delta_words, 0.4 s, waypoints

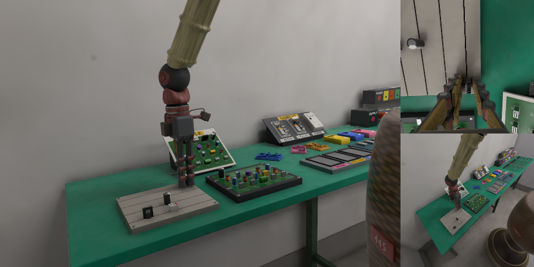R -66 275 743, 0 100 0, -45 0 89, 21. Base. Camera 1111, -1 20 98, 100 7 0

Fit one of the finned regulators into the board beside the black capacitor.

R left 1 down 1 tipaway 0 close 14 B500500500
